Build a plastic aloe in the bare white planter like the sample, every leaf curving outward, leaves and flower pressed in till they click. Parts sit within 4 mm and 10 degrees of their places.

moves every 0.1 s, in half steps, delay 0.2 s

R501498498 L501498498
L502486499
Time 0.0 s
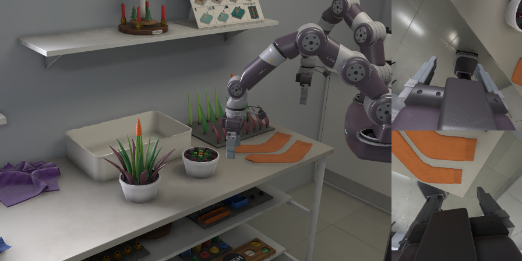C523 R631674764500600500526500596094e652562728 L537672615500600500526500597094e591571607

L502468499
L502456499
L503454497
R502498499 L501466498
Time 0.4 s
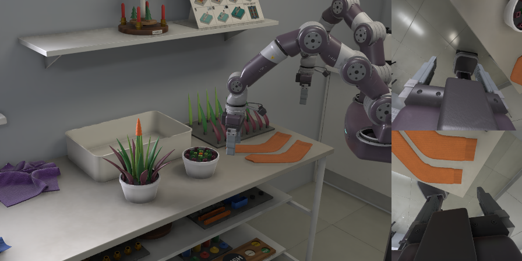C523 R631674764500600500526500596094e652561728 L537666615500600500526500597094e593568606

L501484498
hold
hold
hold
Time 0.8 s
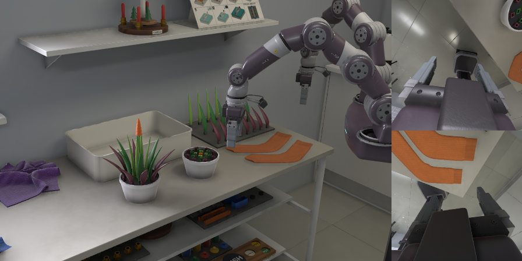C523 R631674764500600500526500596094e652562728 L537662615500600500526500597094e595567606

L502498499
B501500500
B507501501
B518502503
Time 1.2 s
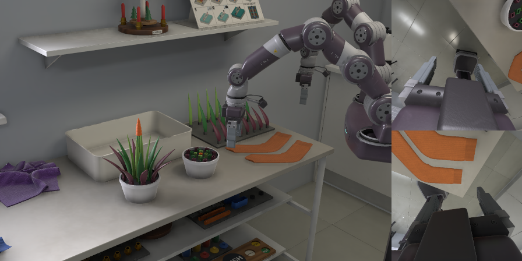C523 R631674764500600500526500596094e652562728 L537662615500600500526500597094e595567606

B530503505
B540503506
B549504508
B555505509
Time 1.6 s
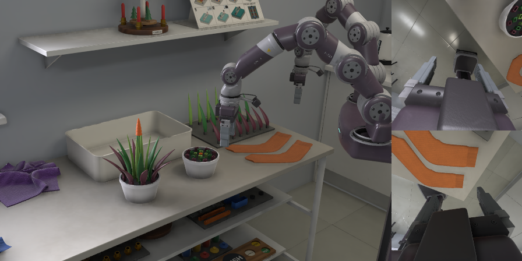C523 R618674765500600500525500597094e639562730 L527662615499600500525500597094e583567607

B558506509
B559506509
B556505509
B550504508
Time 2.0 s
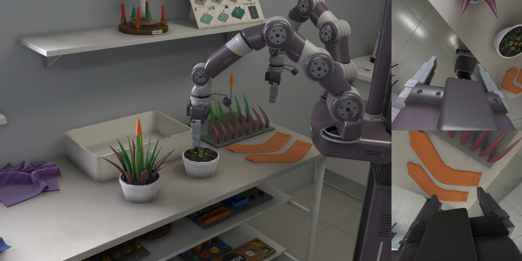C523 R588674768500600500522500597094e611562733 L501662615500600500522500598094e559567609

B544504507
B536503505
B525502504
B512501502
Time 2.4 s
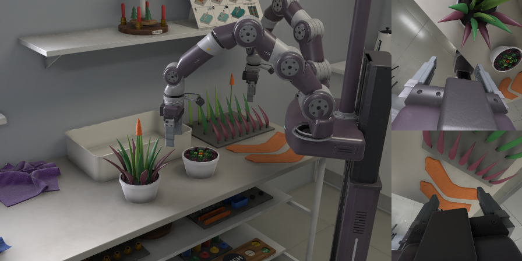C523 R566674769500600500520500598094e590561735 L482662615500600500520500598094e541566609

hold
hold
hold
hold
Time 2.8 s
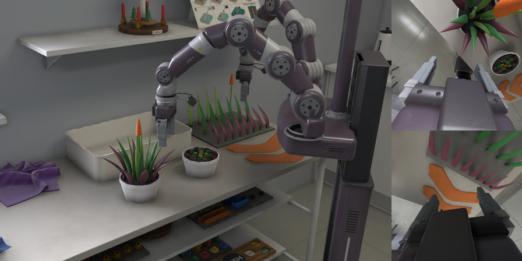C523 R563674769500600500520500598094e587561735 L480662615500600500520500598094e538566610

hold
hold
hold
hold
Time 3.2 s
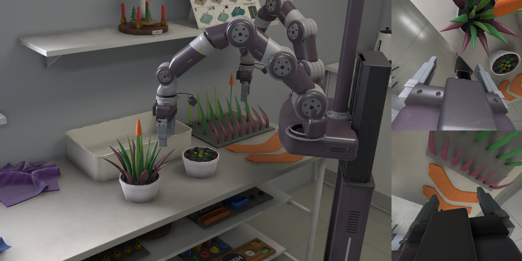C523 R563674769500600500520500598094e587562735 L479662615500600500520500598094e537567610

hold
hold
E490503
E465510
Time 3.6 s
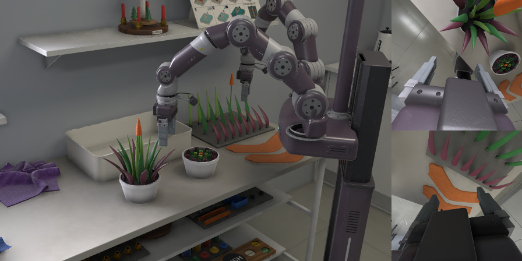C523 R563674769500600500520500598094e587562735 L480662615500600500520500598094e538567610

E432519
E405526
E394529
E403526
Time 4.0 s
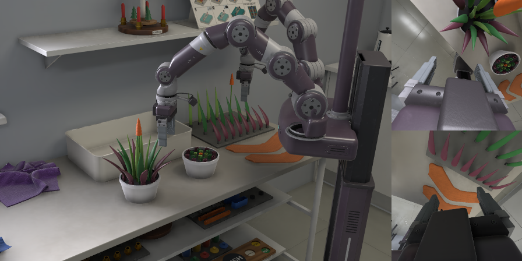C523 R563674769500600500520500598094e587562735 L479662615500600500520500598094e538567610

E431518
hold
hold
hold
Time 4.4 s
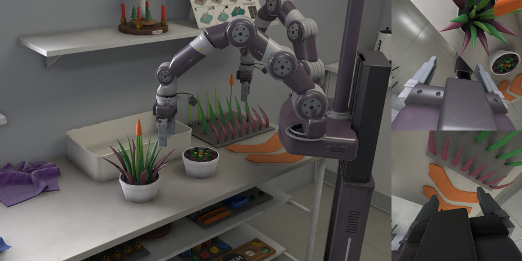C523 R563674769500600500520500598094e587562735 L479662615500600500520500598094e538567610

hold
hold
hold
R501496499
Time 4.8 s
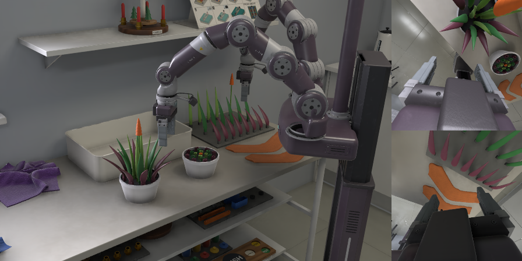C523 R563674769500600500520500598094e587562735 L479662615500600500520500598094e538567610

R501484499
R500472497
R493464496500504500500
R481464494500510500500
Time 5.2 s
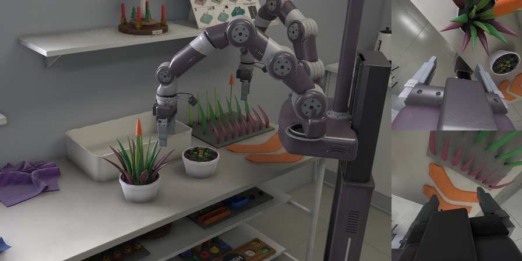C523 R563671769500600500520500598094e588560734 L479662615500600500520500598094e538567610

R459488489500522500500
R440520482500532500467
R427544475500540500500
R418558470501548501460
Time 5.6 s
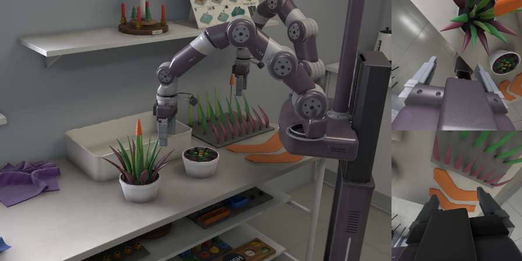C523 R554669767500600500535500594089e584560732 L480662614500600500520500598094e538567610

R418564462500550503477
R425566457500550503500
R445572465500544503500
R465574476500534503500
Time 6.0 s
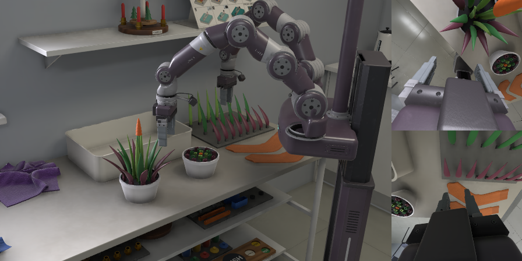C523 R536682760501600500567499575037e569571733 L479662615500600500520500598094e538567610

R484558488500520503500
R497538494
R501518499
R501506499
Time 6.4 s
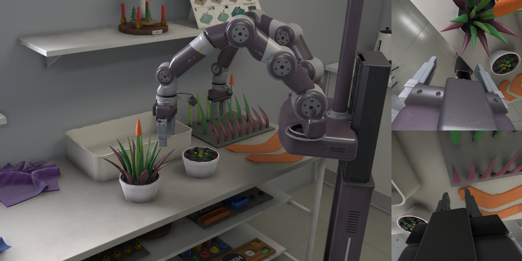C523 R531695757500600500578500563037e562580734 L479662615500600500520500598094e538567610

hold
hold
hold
hold
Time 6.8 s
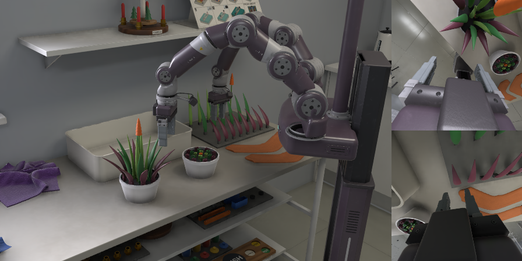C523 R531696757500600500578500563037e562581734 L479662615500600500520500598094e538567610

hold
R504496498
hold
hold
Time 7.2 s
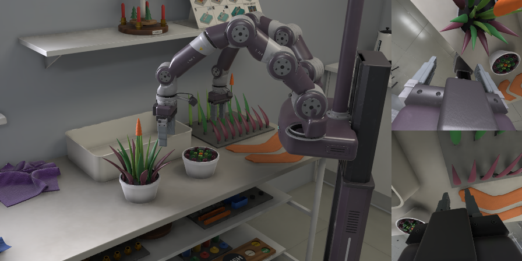C523 R532696757500600500578500563037e562581734 L479662615500600500520500598094e538567610

hold
R503512500
R506528500
R506552500
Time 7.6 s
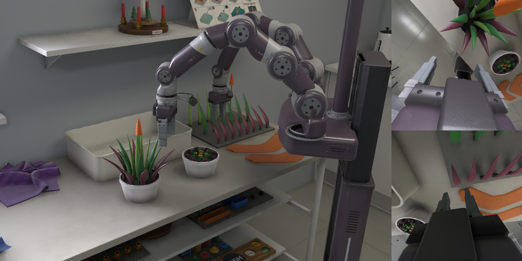C523 R532697757500600500578500563037e562582734 L479662615500600500520500598094e538567610

R506574500
R506580500
R503574500
R503552497
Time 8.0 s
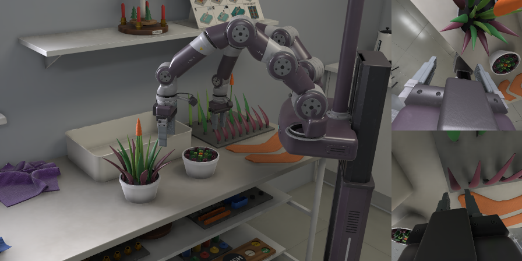C523 R532712757500600500578500563037e558593738 L479662615500600500520500598094e538567610

R503528497
R501512499
hold
hold
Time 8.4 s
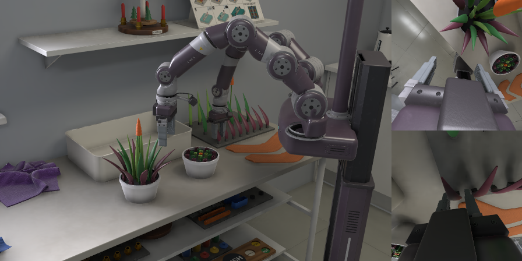C523 R532720757500600500578500563037e556600739 L479662615500600500520500598094e538567610

R501498499500500500462
hold
hold
hold
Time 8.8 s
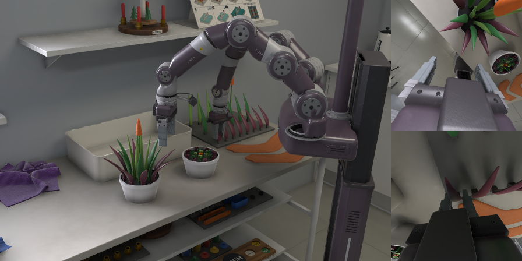C523 R532720757500600500578500563023e556600739 L479662615500600500520500598094e538567610

R501496499
R501490499501500501500
R501482499503500503500
R503464500
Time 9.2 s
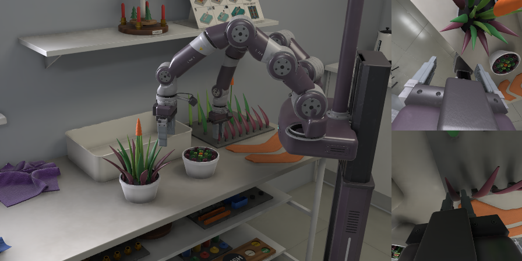C523 R532719757500600500578500563022e556599739 L479662615500600500520500598094e538567610

R503452500
R501460499
R501476499
hold
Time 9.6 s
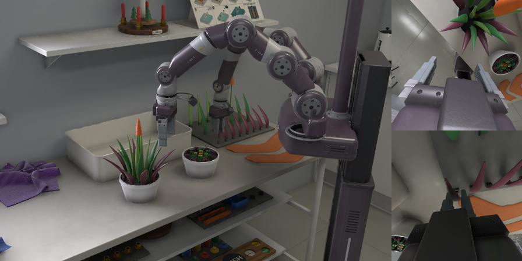C523 R533712757499600501578500563022e558592737 L480662615500600500520500598094e538567610

R500496500
hold
hold
R501484496
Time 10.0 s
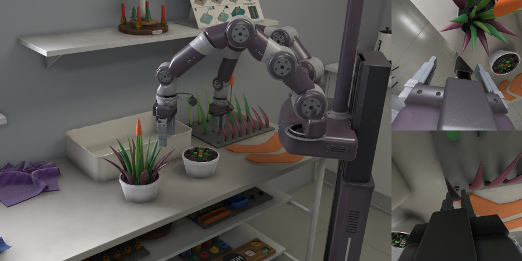C523 R532710757499600501578500563022e559592737 L479662615500600500520500598094e538567610

R500468489500494500500
R490456466501478499500
R480450440501462499500
R473454417500448500500
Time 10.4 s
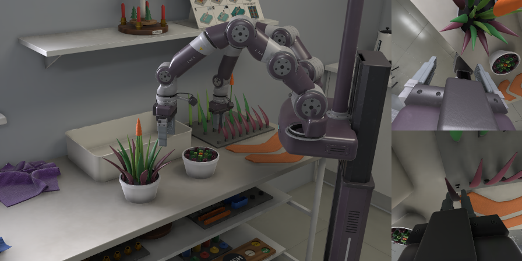C523 R531705754499600502573500568022e559586734 L480662615500600500520500598094e538567610

R469462405499436499500
R467468401499432499500
R467472401499432499500
R468476396500430500500
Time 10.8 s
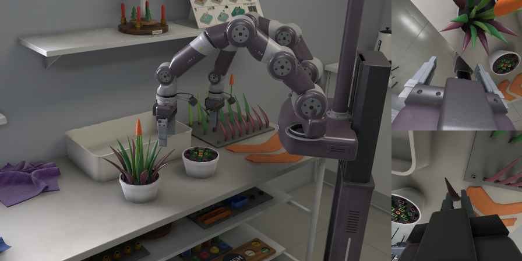C523 R524696735499600502536498593022e557579720 L479662614500600500520500598094e538567610

R468476396500430500500
R471476399499432499500
R470476398499432499500
R470476398500432500500
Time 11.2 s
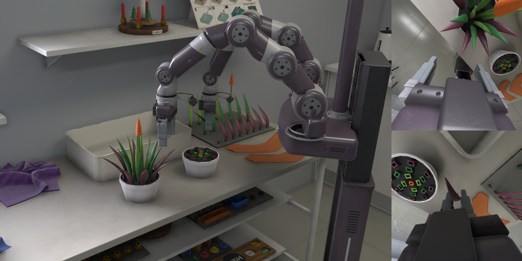C523 R517691713499600502485498599022e555576705 L479662614500600500520500598094e538567610

R471476399499430501500
R473476398499430501500
R473478398500432500500
R474486399500434500500
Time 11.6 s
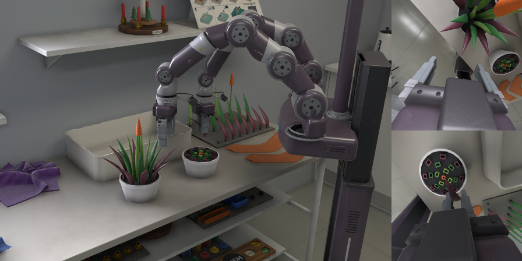C523 R510686691498600502437497578022e555574692 L479662614500600500520500598094e538567610

R476498406499442501500
R482518431497460500500
R489532459497480500500
R495536482499492501500
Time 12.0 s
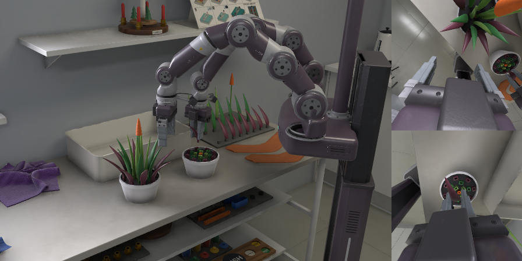C523 R505686672498600501411497546022e553578681 L479662614500600500520500598094e538567610

R501532496
R503518500
hold
R501500501
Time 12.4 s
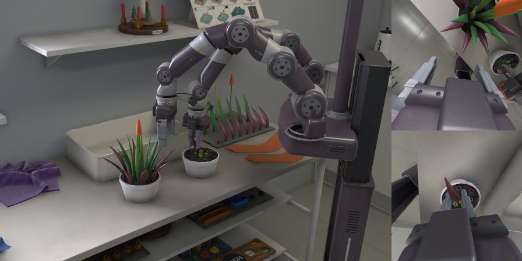C523 R504693669497600501410497543024e550583679 L479662614500600500520500598094e538567610

hold
hold
hold
hold
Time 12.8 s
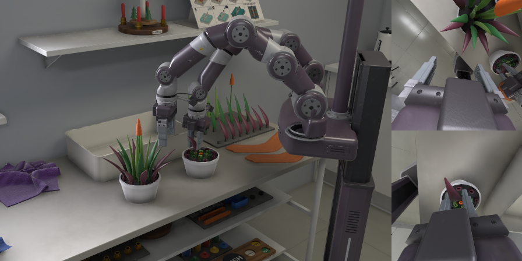C523 R504693669497600501410497543027e550583679 L479662614500600500520500598094e538567610

hold
R504498501
hold
R503498503
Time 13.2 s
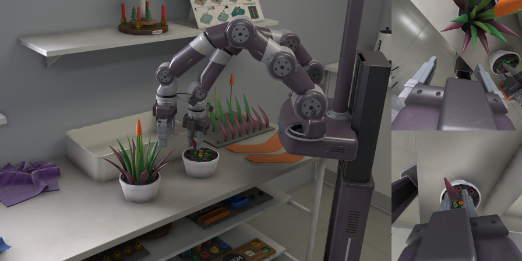C523 R504693669497600501410497543028e550583680 L479662614500600500520500598094e538567610

hold
hold
R497508503500502500500
R492518503500506500500
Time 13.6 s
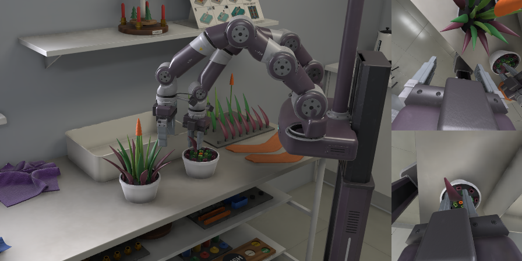C523 R504693670497600501410497543028e550583680 L479662614500600500520500598094e538567610

R490526505499508501500
R494528503499506501500
R500522503499504501500
R501514501
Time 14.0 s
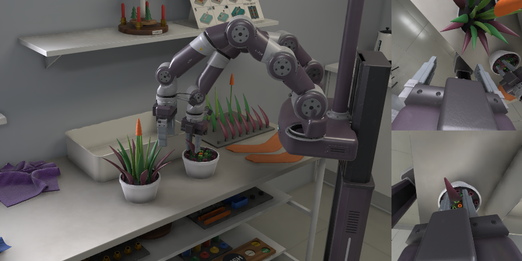C523 R502698670497600500412498547028e547588680 L479662614500600500520500598094e538567610

R501510501
R504510501
R504510501
R503510503
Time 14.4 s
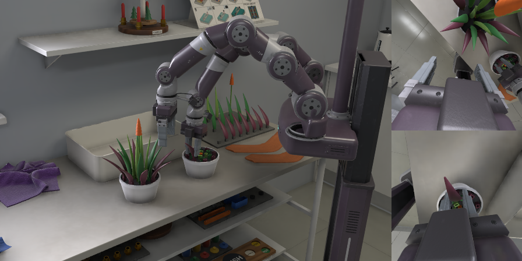C523 R502701670497600500412497548028e547590680 L480662614500600500520500598094e538566610

hold
hold
R501498501
hold
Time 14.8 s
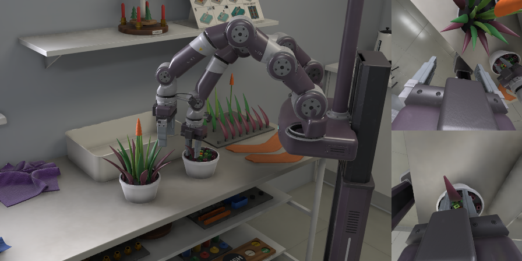C523 R502702670497600500412498548028e546591680 L479662614500600500520500598094e538567610

R501500501
R501506501
R501512501
R501514501
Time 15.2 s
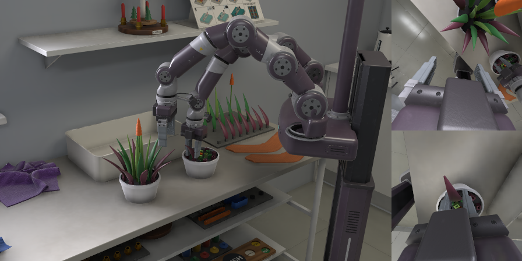C523 R502703670497600500412497548028e546592680 L479662614500600500520500598094e538567610

R501516501
R501516501
hold
hold
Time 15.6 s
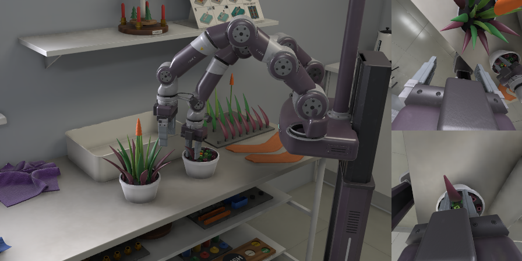C523 R502704670496600499412497548028e545592680 L480662614500600500520500598094e537567610

hold
R501508501
R501500501503500500510
R501498501503500500509
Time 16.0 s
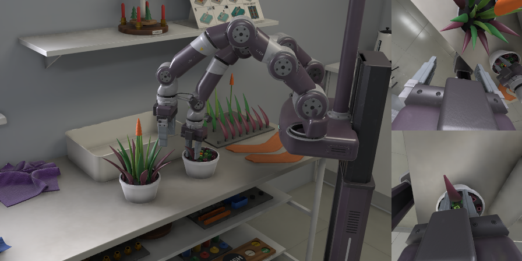C523 R502704670497600499412497548028e546592680 L480662614500600500520500598094e537567610

hold
hold
R504494501
R504482501500502500500
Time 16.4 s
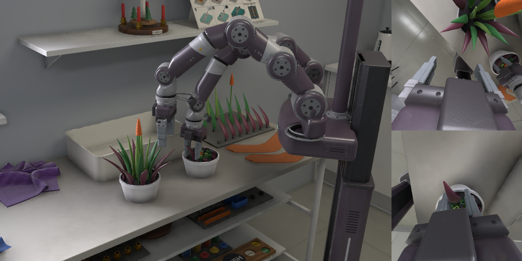C523 R502704670497600501412497548037e546592679 L479662614500600500520500598094e538567610

R503468506500504500500
R511458524500514500500
R521454547499526499500
R534460575499544499500
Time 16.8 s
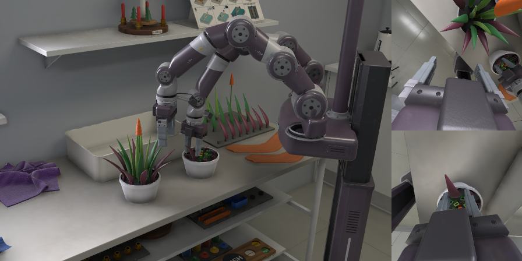C523 R503698672496600501415497552037e548587681 L479662614500600500520500598094e538567610

R540472598500558497500
R545484607500566497500
R546490609501568499500
R546492609501566499500
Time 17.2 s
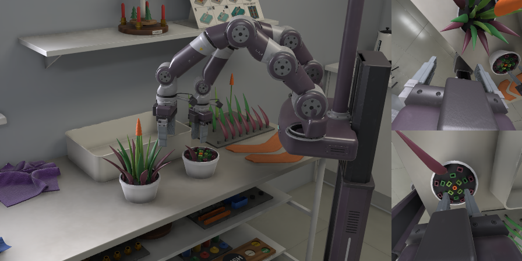C523 R511692691498600501442498582037e552578693 L479662614500600500520500598094e538567610

R546494609501566499500
R547494610500566500500
R547494610500568500500
R546494609500568497500
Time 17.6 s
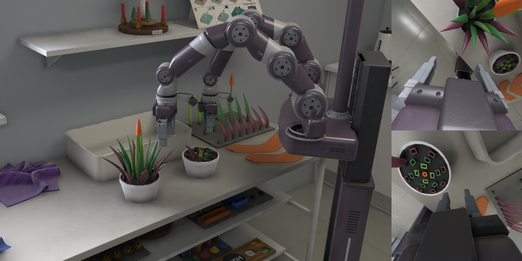C523 R521690715498600501489499599037e557574707 L479662614500600500520500598094e538567610

R546494609500566497500
R547494610501566499500
R547496610501568499500
R547502610500568500500
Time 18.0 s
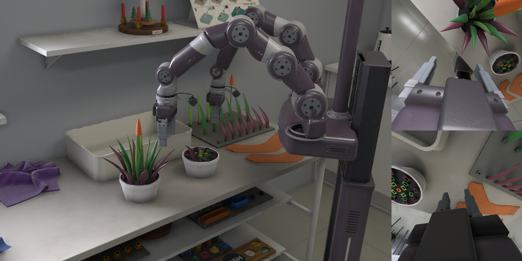C523 R531689738500600500538500593037e563573722 L479662615500600500520500598094e538567610

R546508606500562500500
R538522591503546500500
R529534566503528500500
R517536535501514499500
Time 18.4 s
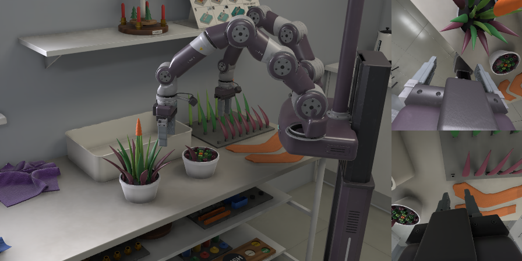C523 R540692760500600499574501567037e568576736 L480662615500600500520500598094e538567610

R506532511
R501520501
hold
R501500499501500501500
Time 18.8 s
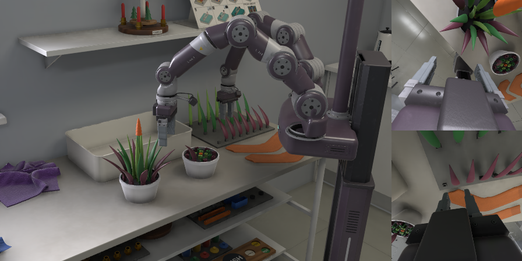C523 R542699765500600499578500563037e567582740 L479662615500600500520500598094e538567610

hold
hold
hold
hold
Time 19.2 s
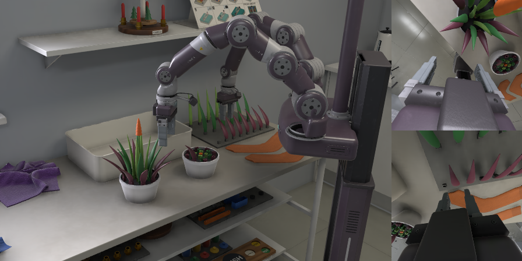C523 R542699765500600500578500563037e567582740 L480662615500600500520500598094e538567610

hold
R503498497
R501498496
hold
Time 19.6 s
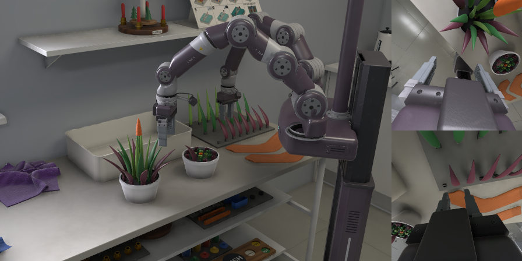C523 R542699765500600500578500563037e567582740 L479662615500600500520500598094e538567610

hold
hold
R501508499
R501524499
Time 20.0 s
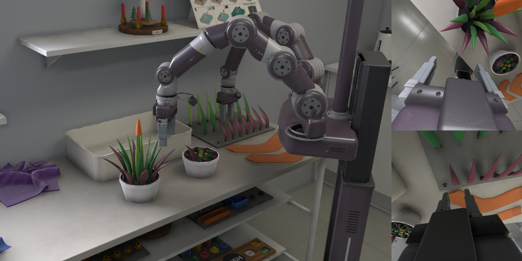C523 R542699765500600500578500563037e567582740 L479662615500600500520500598094e538567610

R500548500
R500568500
R500574500
R501566499
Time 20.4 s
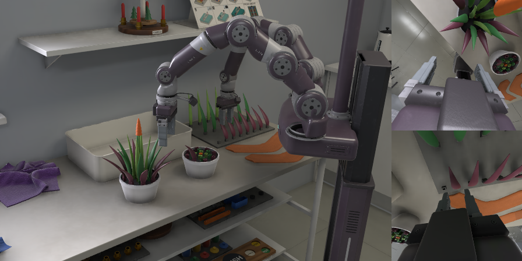C523 R541709765500600500578500563037e564590743 L479662615500600500520500598094e538567610

R503546497
R503524497
R501508499
hold
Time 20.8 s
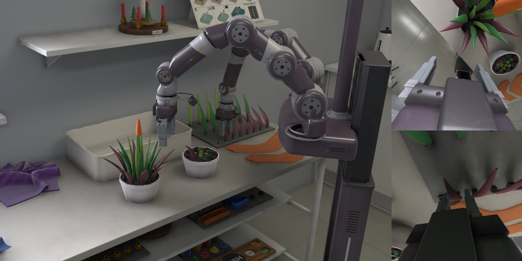C523 R541720765500600500578500563037e562599745 L479662615500600500520500598094e538567610

R501498499
R501498499500500500463
hold
hold
